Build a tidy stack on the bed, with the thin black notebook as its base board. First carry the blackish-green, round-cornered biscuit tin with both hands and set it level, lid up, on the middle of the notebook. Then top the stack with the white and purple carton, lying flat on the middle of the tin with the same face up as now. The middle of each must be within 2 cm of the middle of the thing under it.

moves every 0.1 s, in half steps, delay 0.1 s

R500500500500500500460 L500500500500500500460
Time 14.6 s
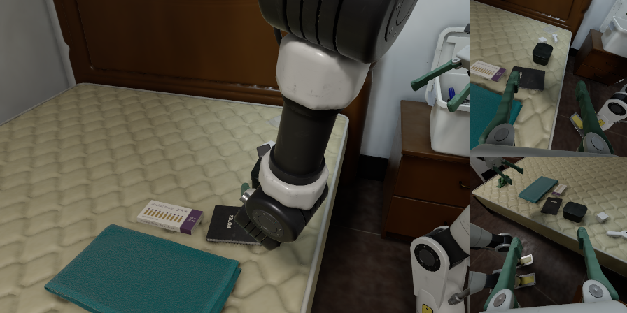C532 R630600480421558479471496596124e752509500 L521621406516549586598497483124e521506323

R484496509503498499460 L499492514497502503460
R461490521508496501460 L494480536493508508460
R431484537513492501460 L489468566486514514460
R411482546518488499460 L485458587480518518460
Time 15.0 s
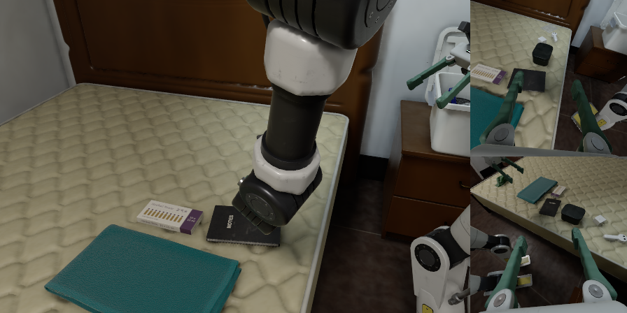C532 R622598484422559479468491594087e746509503 L520617414518554582598502478092e514500325

R396476555520488499463 L484450599478520522460
R393476557520486499500 L484446604477522521472
R393476557522486498500 L484446604477522521500
R392474556522488498500 L483446603476522523500
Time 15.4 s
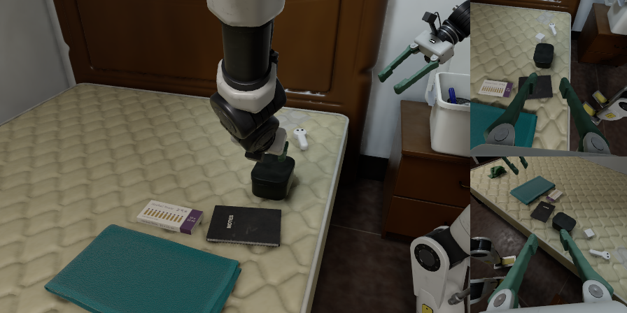C532 R600593496424562481459477588050e726509512 L517606435519570569592512463050e500490336

R397476554520488499500 L483448597478520522500
R405476550520490499500 L483450590479520520500
R412478547520490499500 L487456585480518518500
R415480546518490499500 L488456584481518516500
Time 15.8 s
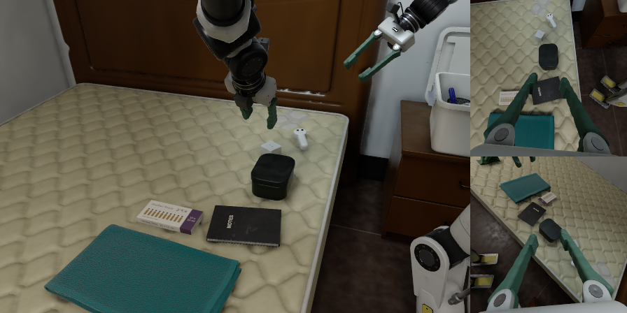C532 R579589506426565483452465580050e706505516 L513596455516582555583519448050e495491349

R415480546517490500500 L487458581481516516500e494536584
R415480546517490500500 L484458582480516518500e500538597
R416482544518490499500e397452504 L487458581480518518500
R416478544518490499500e391436504 L485456580483516517500
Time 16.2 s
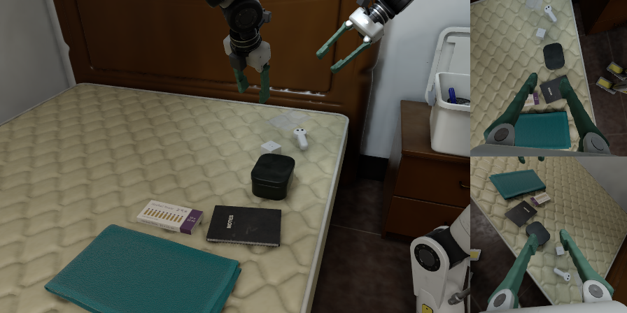C532 R561584516427567485445456571050e685498517 L510586473511590542573521436050e494497369

R426484539515492500500e403446496 L489464571483514515500
R440486532513494501500e423462489 L490470556486512514500
R467490519e454478490 L496480533490508509500
Re484492496 L500494511
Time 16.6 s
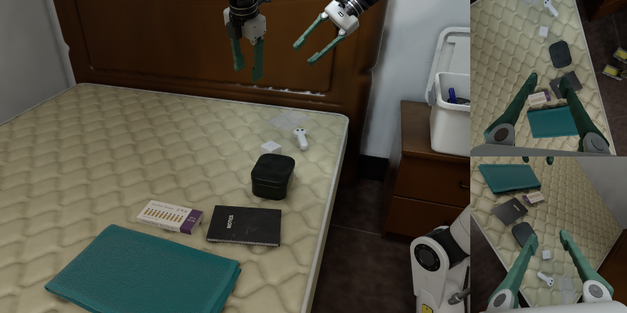C532 R548582523428568487442450564050e668489516 L508580485506594532566521427050e495498388

hold
R501500498 L501500498
hold
hold
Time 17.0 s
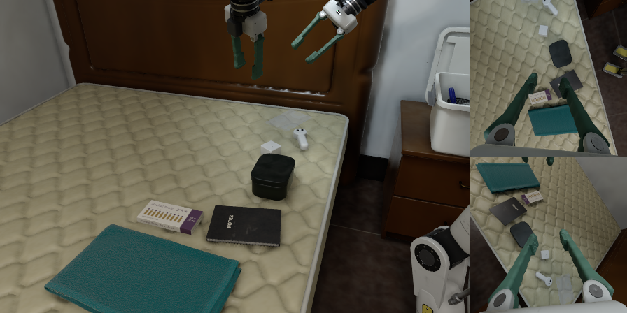C532 R548581523428568488442450564050e668489516 L508580485506595532565521427050e495498389

hold
L499502497
hold
L500500500
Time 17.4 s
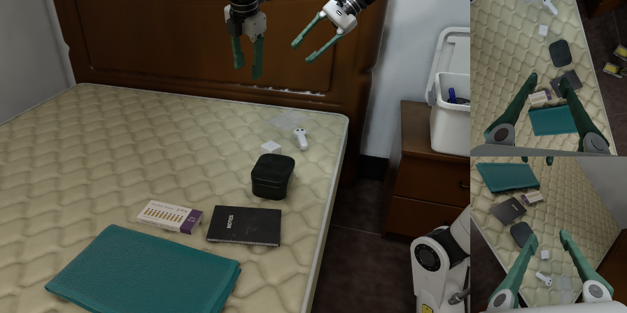C532 R548581523428568488442450564050e668489516 L508580485506595532566521427050e495498388

hold
hold
R501504498 L500504500
R501512498e499510504 L501512498e496508499
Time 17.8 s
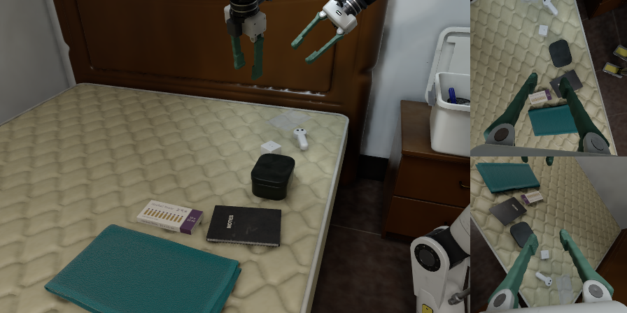C532 R548582523428568488442450564050e668489516 L508580485506595532566521427050e495498388

R501522496e501518509 L501522496e494516500
R501530496499500497500e502528516 L501530496e492524499
R500534500e503534519 L500532500501500498500e489532500
R500540500e504542521 L501540498e490542503
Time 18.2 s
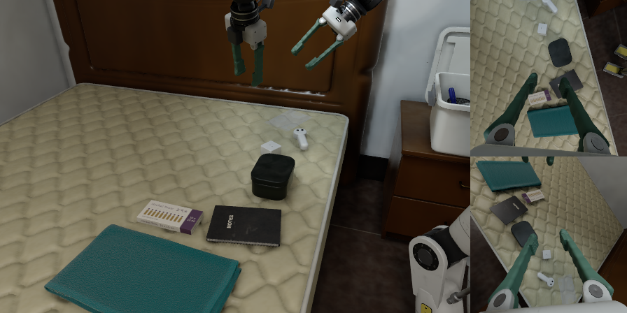C532 R549588522428569487442451565050e668495518 L508587484506595531566520427050e494503388

R500546500e505548519 L500544500500500500500e490544503
R500548500e502550516 L500550500e492546503
R500552500e502550512 L500552500e495548502
R499544502e502546512 L499544502e496546500
